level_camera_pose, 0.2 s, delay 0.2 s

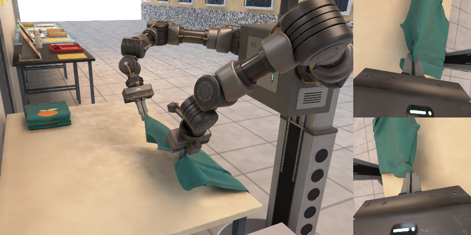R -115 436 1122, 31 82 -49, -90 9 -42, 2. L 20 437 828, -18 82 55, 90 -9 42, 4. Base. Camera 583, 0 36 93, 100 -1 0
R471609530531582451410509458002 L505609457482582555590491542004 B500500500

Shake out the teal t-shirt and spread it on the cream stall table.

R471609530531582451410509458000 L505609457482582555590491542000 B575500501
